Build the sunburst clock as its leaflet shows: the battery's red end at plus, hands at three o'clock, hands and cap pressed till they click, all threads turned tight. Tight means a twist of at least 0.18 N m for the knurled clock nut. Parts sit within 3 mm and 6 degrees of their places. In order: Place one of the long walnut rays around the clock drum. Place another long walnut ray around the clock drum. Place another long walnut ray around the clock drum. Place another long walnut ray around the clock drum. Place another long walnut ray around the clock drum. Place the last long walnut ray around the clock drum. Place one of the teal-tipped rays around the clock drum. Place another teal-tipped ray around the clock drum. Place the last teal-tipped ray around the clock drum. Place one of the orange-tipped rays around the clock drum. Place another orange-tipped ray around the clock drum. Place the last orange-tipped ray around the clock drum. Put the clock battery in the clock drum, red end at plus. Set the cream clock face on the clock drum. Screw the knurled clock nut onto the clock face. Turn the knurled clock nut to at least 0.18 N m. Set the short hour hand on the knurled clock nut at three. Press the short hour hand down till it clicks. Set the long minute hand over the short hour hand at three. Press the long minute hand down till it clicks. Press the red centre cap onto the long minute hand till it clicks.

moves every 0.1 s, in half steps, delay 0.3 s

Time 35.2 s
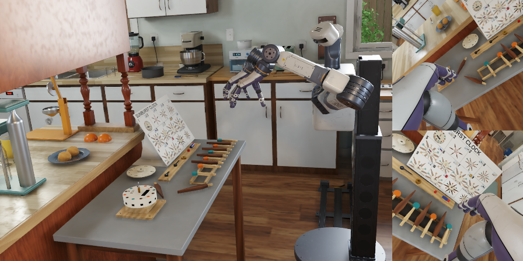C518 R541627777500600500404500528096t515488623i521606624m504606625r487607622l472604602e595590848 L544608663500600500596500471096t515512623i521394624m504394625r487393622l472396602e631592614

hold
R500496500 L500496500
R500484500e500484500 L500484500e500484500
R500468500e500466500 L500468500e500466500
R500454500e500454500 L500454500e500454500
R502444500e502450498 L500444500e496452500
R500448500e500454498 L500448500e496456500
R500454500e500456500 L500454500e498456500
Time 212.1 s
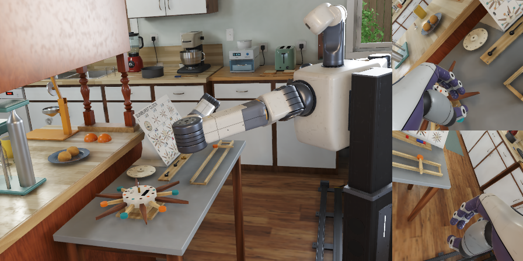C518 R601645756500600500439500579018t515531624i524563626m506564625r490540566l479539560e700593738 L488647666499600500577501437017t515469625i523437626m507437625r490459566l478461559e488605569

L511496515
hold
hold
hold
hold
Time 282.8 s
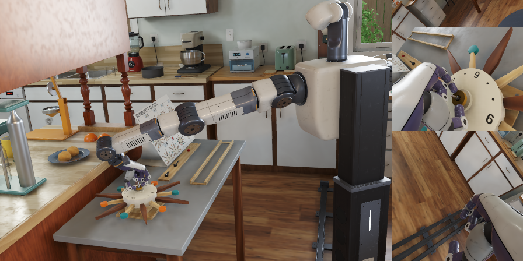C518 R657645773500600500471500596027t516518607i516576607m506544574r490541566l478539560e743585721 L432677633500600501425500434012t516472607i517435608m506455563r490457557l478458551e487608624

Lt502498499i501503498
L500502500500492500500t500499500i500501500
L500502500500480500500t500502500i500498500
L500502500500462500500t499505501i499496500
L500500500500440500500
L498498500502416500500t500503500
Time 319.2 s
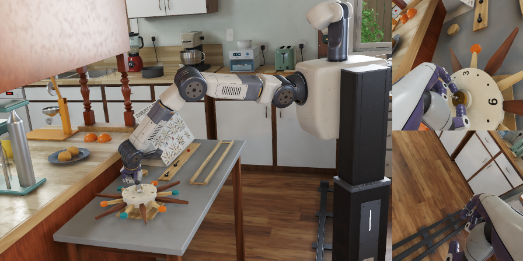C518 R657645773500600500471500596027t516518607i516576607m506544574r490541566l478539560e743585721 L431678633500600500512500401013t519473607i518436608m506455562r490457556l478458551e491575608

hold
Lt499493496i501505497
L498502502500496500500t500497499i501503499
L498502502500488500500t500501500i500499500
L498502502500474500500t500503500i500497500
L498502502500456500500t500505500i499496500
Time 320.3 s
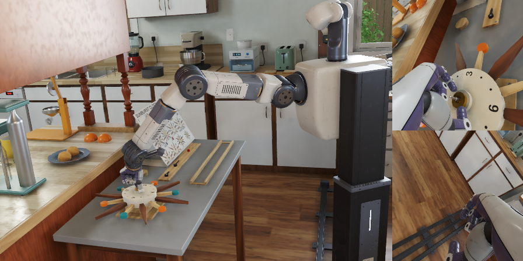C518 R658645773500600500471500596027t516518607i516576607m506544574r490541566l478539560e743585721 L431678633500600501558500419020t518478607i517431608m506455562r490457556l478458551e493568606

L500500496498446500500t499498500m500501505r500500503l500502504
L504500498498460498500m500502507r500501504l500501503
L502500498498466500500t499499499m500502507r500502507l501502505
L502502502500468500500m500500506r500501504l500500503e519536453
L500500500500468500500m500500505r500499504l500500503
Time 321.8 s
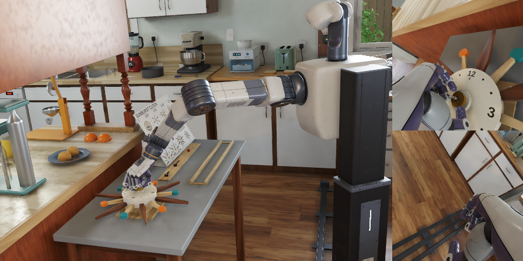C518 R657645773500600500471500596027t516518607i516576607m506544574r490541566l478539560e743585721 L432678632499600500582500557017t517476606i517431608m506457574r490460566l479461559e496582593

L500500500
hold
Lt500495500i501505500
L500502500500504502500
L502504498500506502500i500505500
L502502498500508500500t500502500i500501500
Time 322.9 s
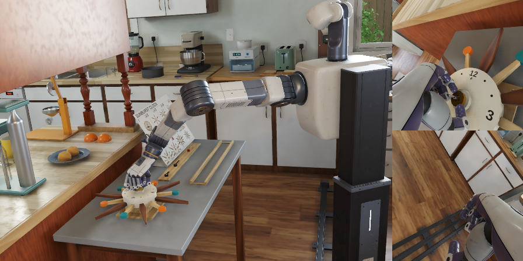C518 R657645773500600500471500596027t516518607i516576607m506544574r490541566l478539560e743585721 L432678632500600500584500555012t518473606i518435607m506457573r490460566l478461559e497581592

L498502502500542500500t498487495i503514493m500500497
L498502502500534500500t498485494i503516492m500500497r500500497l500500498
L498502502500530500500t498484492i503517490m500500497r500500497l500500498
L498502502500526500500t498482491i504519489m500500497l500500498
L498502502500518500500m500500497r500499497l500499498
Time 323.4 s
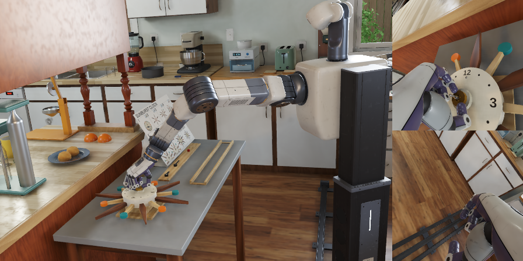C518 R658645773500600500471500596027t516518607i516576607m506544574r490541566l478539560e743585721 L432678631500600500597500523011t521472606i518435608m506457568r490460561l479460555e500578588

L498502502500512500500
L498502502500510500500t497482491m500499498l500499499
L498502502500512500500
L498502502500512500500m500499499r499499499l500499499e504504494
L498502502500510500500
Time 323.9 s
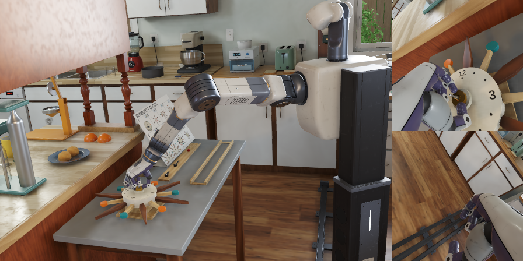C518 R658645773500600500471500596027t516518607i516576607m506544574r490541566l478539560e743585721 L432678631500600500600500505011t521471607i517435608m506456564r490459557l479459552e501576587

L498502504500510500500
L498502504500510500500r500498499
L498502502500510500500
L498502502500510500500
L498502502500512500500
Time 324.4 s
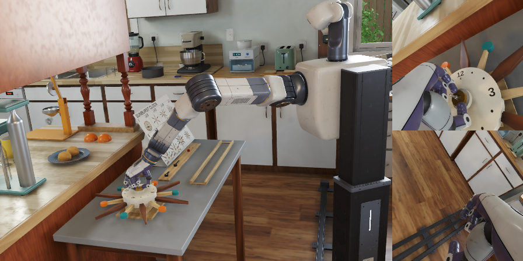C518 R658645773500600500471500596027t516518607i516576607m506544574r490541566l478539560e743585721 L432678631500600500600500497011t521471607i517435608m506455563r490458556l478458551e502576586

L498502502500512500500
L498502502500510500500
L498502502500510500500t495482490
L498502502500510500500
L498502502500512500500
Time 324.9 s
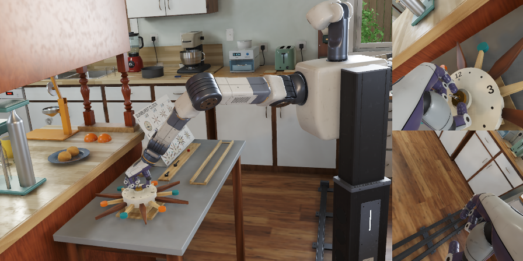C518 R658645773500600500471500596027t516518607i516576607m506544574r490541566l478539560e743585721 L432678632500600500599500487011t521471607i517435608m506455563r490457555l478458551e502575586

L498502502500512500500
L498502500500510500500
L500500500500498500500
hold
hold
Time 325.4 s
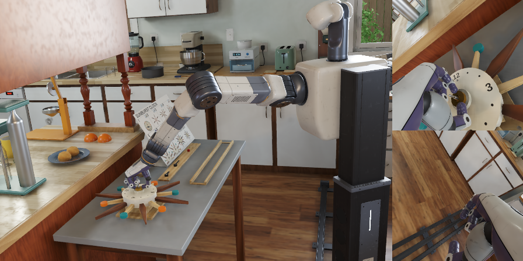C518 R658645773500600500471500596027t516518607i516576607m506544574r490541566l478539560e743585721 L432678632500600500598500480011t521471607i517436608m506455563r490457555l478458551e502574586

hold
hold
L498502500500508500500
L498500500500514500500
L498500500500516500500
L498500500500516500500
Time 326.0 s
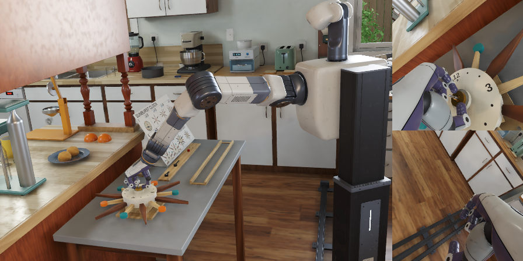C518 R658645773500600500471500596027t516518607i516576607m506544574r490541566l478539560e743585721 L432678632500600500598500481011t520471607i517436608m506455563r490457555l478458551e502574586

L498500500500512500500
hold
Lt494482490i504519488
hold
hold
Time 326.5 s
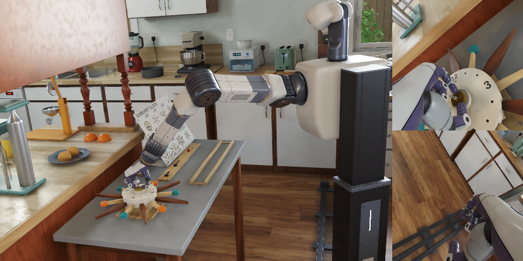C518 R658645773500600500471500596027t516518607i516576607m506544574r490541566l478539560e743585721 L432678632500600500596500471011t521472607i517436608m506455563r490457555l478458551e502572588

Lt497490496i502510495
Lt501500500i499500500
Lt500502500i500498500
Lt500505501i499495500
L500502500t498506500i499494500m500501503r500501502l500501501
Lt497504499m500500506r500502506l501503503
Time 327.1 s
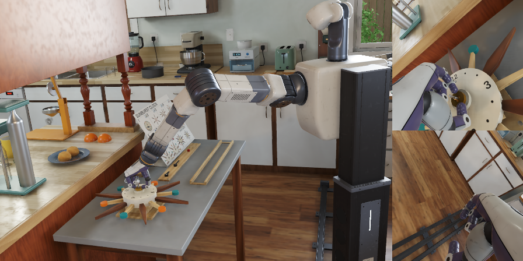C518 R658645773500600500471500596027t516518607i516576607m506544574r490541566l478539560e743585721 L432678632500600500596500470012t521472607i517435608m506455563r490457555l478458551e502572588

Lt497501499m500502507r500501504l500501504
Lt498499499i500500499m500500506r500503504l500501503
L500490500m500500505r500501505l500501506
L500470500
L502442502m500500502
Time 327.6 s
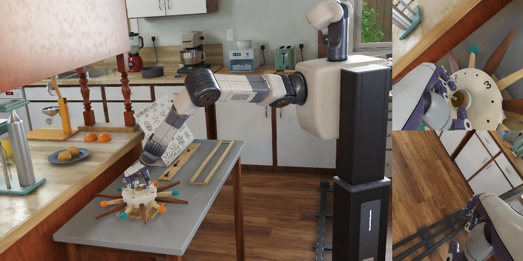C518 R658645773500600500471500596027t516518607i516576607m506544574r490541566l478539560e743585721 L432678632500600500595500470019t518478607i517429608m506457569r490458560l478460554e501572588

L504414508m500500501r500500502
L510406527m500500501
L517424555
L525456587500500500500
L531484608
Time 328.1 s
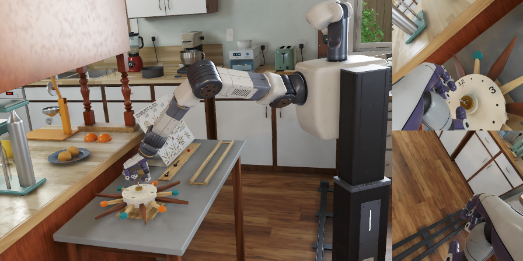C518 R657645773500600500471500596027t516518607i516576607m506544574r490541566l478539560e743585721 L432664633500600500596500470018t517477606i517430607m506456574r490460565l478461559e505560588

L534498622500500502500
L536500624
L536500624500500502500
L538500624
L538502624500500502500
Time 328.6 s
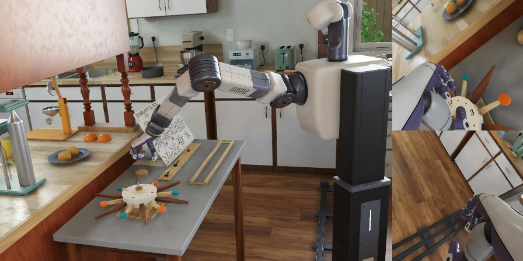C518 R657645773500600500471500596027t516518607i516576607m506544574r490541566l478539560e743585721 L439656658499600500595501470018t517477606i517430607m506456574r490460566l478461559e501565592

L538504626
L535516618
L533536606
L525566583502500502500
L515596555
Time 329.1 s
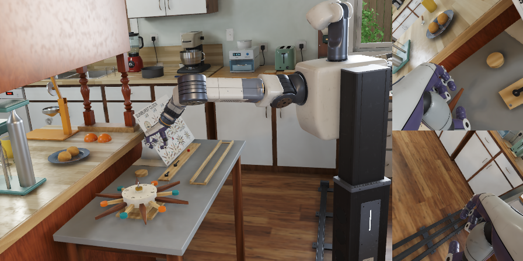C518 R658645773500600500471500596027t516518607i516576607m506544574r490541566l478539560e743585721 L449657690498600500596502470018t517477606i517430607m506456574r490460566l478461559e490583607

L508610526
L502612508
L500596500
L500572498
L500542498
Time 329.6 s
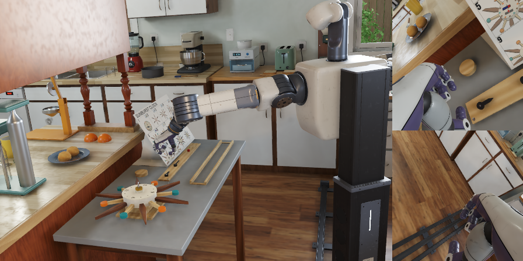C518 R657645773500600500471500596027t516518607i516576607m506544574r490541566l478539560e743585721 L453678705498600500596502470018t517477606i517430607m506456574r490460566l478461559e487601621

L502518500
hold
L500500500
hold
L498502500t500496500i500504500
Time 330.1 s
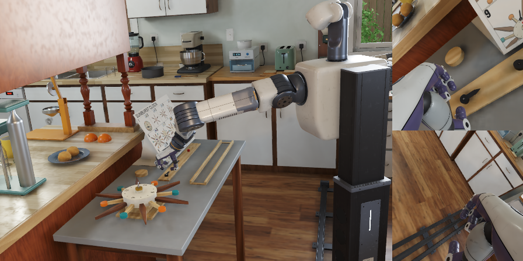C518 R658645773500600500471500596027t516518607i516576607m506544574r490541566l478539560e743585721 L453691705497600501595503470018t517477606i517430607m506456574r490460566l478461559e487606623

L494516500t500495499i501504499m500500499r500500499
L488530501t500496500i500503500m499500500r500500501e501510512
L492534500t500495498i501505498m500500499r500500499l501499499
L494526500t500500501i500500501m500500501r500500501l501500500
L500516500t500497499i501505499m500500499r500500499
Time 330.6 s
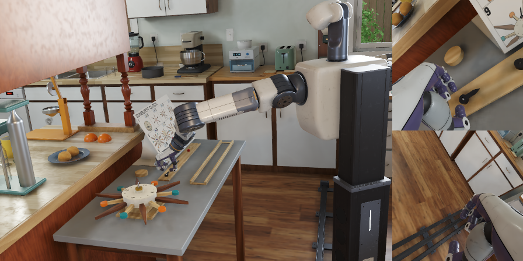C518 R658645773500600500471500596027t516518607i516576607m506544574r490541566l478539560e743585721 L452694705497600501595503470013t517473606i518433607m506456574r490460566l478461559e487607624

L502506500500502500500t500503501i500499501m500500501r500500501l500500501
Lt500501501
Lt500502501i499497501
hold
Lt500495500i500504501
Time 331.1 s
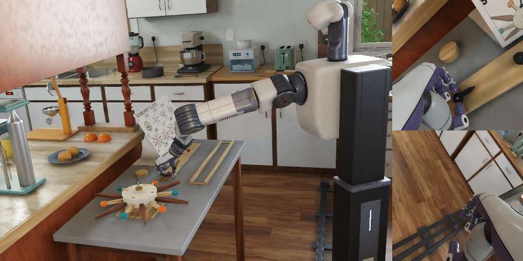C518 R658645773500600500471500596027t516518607i516576607m506544574r490541566l478539560e743585721 L451698705497600501595503470011t517472606i518435607m506457574r490460566l479461560e487609626

hold
Li501505500
Li501506500
Lt500501499i500503498r500500499
Lt501497497i501506496m500500497r500500497l500500498
L500500500t501493496i501508495
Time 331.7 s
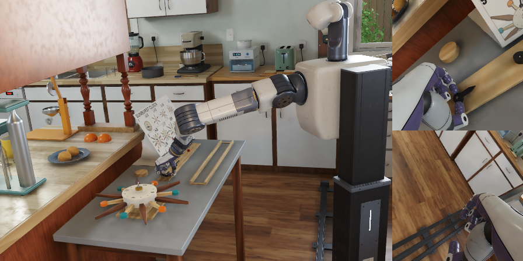C518 R658645773500600500471500596027t516518607i516576607m506544574r490541566l478539560e743585721 L451698705497600501595503470006t517468607i518438609m506457574r490460566l479461560e487609626

Lt501492496m500500497r500500497l501500497
Lt501491497i502509496m500500497r500500497
Lm500500497r500500497l501499497
Li502510496m500500497r500500497
Lm500500497r500500497l500500498
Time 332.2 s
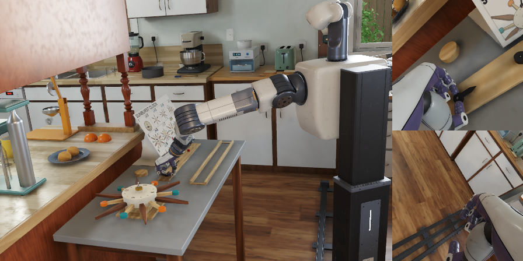C518 R657645773500600500471500596027t516518607i516576607m506544574r490541566l478539560e743585721 L451698705497600501595503470005t518468605i518439608m506457571r490460563l479461557e487608626

Lm500500497l500500498
Lm500500497r500499497l500500498
hold
L500492500m500499497l500499498
L500476500
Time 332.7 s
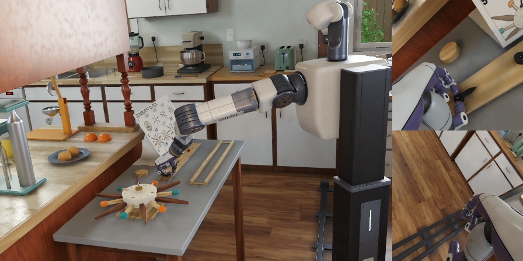C518 R657645773500600500471500596027t516518607i516576607m506544574r490541566l478539560e743585721 L451698705497600501595503470004t518467606i519440608m506456566r490460559l479460554e487608626

L500458502r499499499
L500444500
L500424500
L500402498r500498499l500499499
L495388488
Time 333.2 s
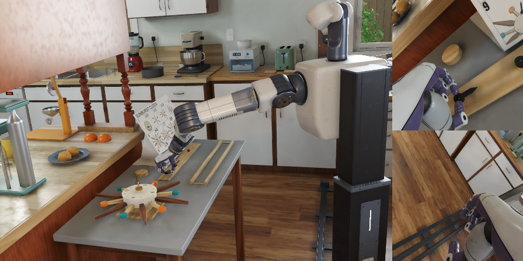C518 R658645773500600500471500596027t516518607i516576607m506544574r490541566l478539560e743585721 L451690705497600501595503470005t518468606i519440608m506455563r490459557l478459551e487605623

L490390467
L482408439
L476440409
L469470390498498498500e530418426
L467490380
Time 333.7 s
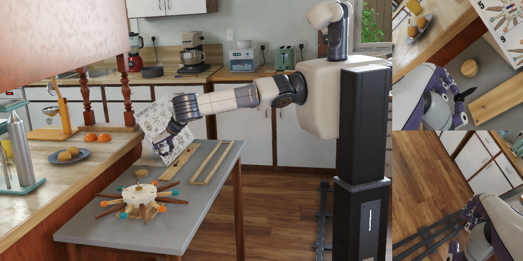C518 R658645773500600500471500596027t516518607i516576607m506544574r490541566l478539560e743585721 L450667701497600501595503470005t518468606i519440608m506455563r490457556l478458551e488590613

L466498378
L466500378
L466500378
L464498376
L466498378
